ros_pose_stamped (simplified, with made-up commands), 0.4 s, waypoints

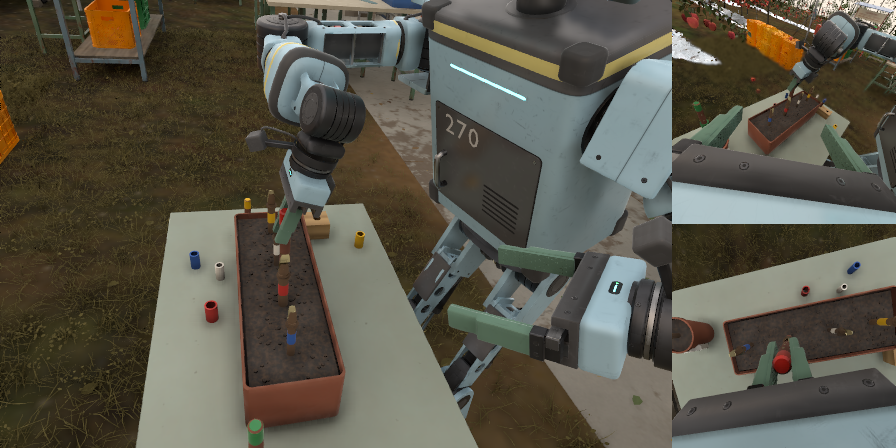R 485 -15 282, 31 -9 -95, -25 -97 1, 17. L 397 305 419, 36 -87 -35, -92 -38 1, 110. Base. Camera 701 493 706, -43 -69 -59, -88 47 9
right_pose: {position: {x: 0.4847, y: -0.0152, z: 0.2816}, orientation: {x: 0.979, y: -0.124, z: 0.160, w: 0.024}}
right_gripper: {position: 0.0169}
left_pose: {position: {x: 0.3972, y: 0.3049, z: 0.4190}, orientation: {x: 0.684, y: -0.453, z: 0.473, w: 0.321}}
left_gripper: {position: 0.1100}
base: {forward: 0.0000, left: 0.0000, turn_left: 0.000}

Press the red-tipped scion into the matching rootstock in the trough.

right_pose: {position: {x: 0.4862, y: -0.0156, z: 0.2593}, orientation: {x: 0.978, y: -0.125, z: 0.163, w: 0.021}}
right_gripper: {position: 0.0073}
left_pose: {position: {x: 0.3970, y: 0.3049, z: 0.4194}, orientation: {x: 0.684, y: -0.453, z: 0.473, w: 0.321}}
